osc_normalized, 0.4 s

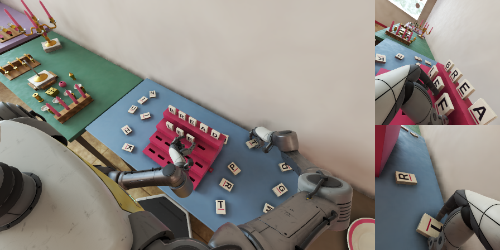R 713 -240 16, 1 2 -100, 55 84 2, 22, tips 14 23 134, 17 74 135, 7 47 77, -11 44 69. L 459 25 138, 93 1 -37, 2 -100 3, 32, tips 13 -17 134, 15 -82 136, 7 -48 71, -11 -46 63. Base. Camera 153 -206 852, 44 33 -83, 58 -81 -2

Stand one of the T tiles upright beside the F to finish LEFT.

[-0.009, 0.010, 0.089, -0.004, -0.017, 0.007, 0.88, 0.003, 0.027, -0.009, 0.002, -0.013, -0.003, 0.001, 0.000, -0.017, 0.000, 0.004, -0.029, -0.105, 0.115, 0.209, 0.202, -0.239, -0.172, 0.30, 0.001, -0.006, 0.000, 0.006, -0.006, 0.000, -0.006, 0.002, 0.035, 0.000, 0.008, 0.028, 0.000, 0.000, 0.000]
